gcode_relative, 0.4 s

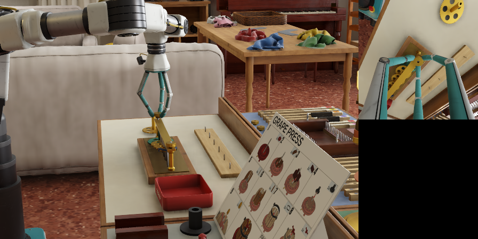R 541 -90 119, 0 0 -100, 100 -1 0, 22, tips 0 -17 199, 15 9 199, -16 9 199. Camera 84 -1964 616, 26 93 -26, 96 -28 -2

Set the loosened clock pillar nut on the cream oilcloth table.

G91 G1 X0.0 Y-0.1 Z3.6 A0.0 B0.0 C0.0 S6.8
